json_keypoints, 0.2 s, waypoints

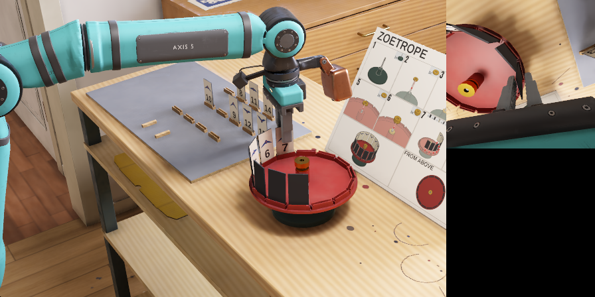R 761 -117 125, 0 0 -100, 11 99 0, 16. Camera 178 -1332 888, 30 81 -51, 92 -39 -8
{"arm": {"points": [760.5, -116.3, 244.8, 758.5, -134.8, 124.9, 762.5, -98.7, 124.7]}}

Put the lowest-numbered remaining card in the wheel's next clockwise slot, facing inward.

{"arm": {"points": [760.0, -115.7, 264.6, 757.8, -134.2, 144.7, 761.9, -98.1, 144.6]}}
